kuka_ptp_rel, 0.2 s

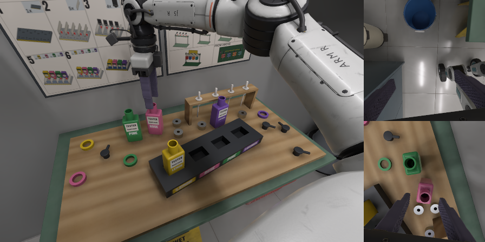R joints 109 22 -114 54 -66 87 -24, 604 -212 178, -1 1 -100, 78 -62 -1, 62. L joints 126 102 -122 143 -92 97 -137, 250 360 98, 0 0 -100, 0 -100 0, 128. Torso joints 391. Base. Head -32 42. Camera 141 -44 507, 63 -40 -67, -53 -85 0

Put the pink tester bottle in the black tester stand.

R: PTP_REL {A1 -0.31, A2 -0.43, A3 -0.09, A4 -0.67, A5 -0.01, A6 0.12, A7 0.23}
L: PTP_REL {A1 -0.01, A2 -0.08, A3 -0.04, A4 -0.08, A5 0.00, A6 -0.06, A7 -0.01}
